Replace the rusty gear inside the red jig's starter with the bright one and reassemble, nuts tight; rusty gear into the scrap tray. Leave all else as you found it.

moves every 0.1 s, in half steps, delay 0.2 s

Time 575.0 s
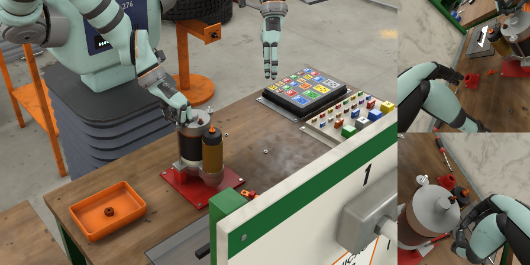C537 R485661459500600500566500425001t514528590i515547592m506537553e427559462 L539643496500600500502500600080t513510603i518411604m503410605e551584590

R495500503500604500500
R495500503500604500500
R497500504500596500500t501506498i501495497m500500499
R497500504500558500500t500501499i500498499m500500499
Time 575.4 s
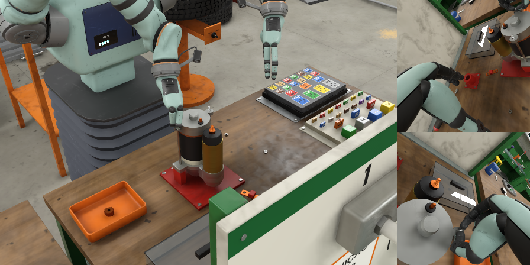C537 R484661459500600500493500400001t515528590i515547592m506537553e440560476 L540643496500600500502500600080t513510603i518411604m503410605e551584590

Rt500499500i500501500m500500501
Rt500498500i500501500m500500501
Rt500497500i500502500
Rt500496500i500503500
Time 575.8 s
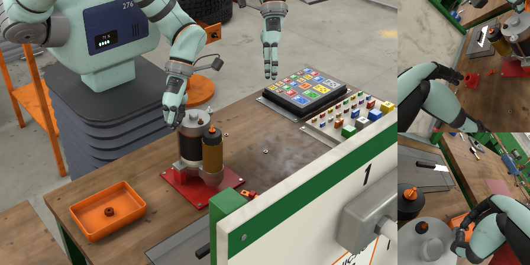C537 R484661459500600500459500409002t515528590i515547592m506537553e444562479 L539643495500600500502500600080t513510603i518411604m503410605e551584590

Rt500498500
Ri499503500m500500501
R498496500500490500500t500501500i499503500m500499504
R498494500500452500500m500500505
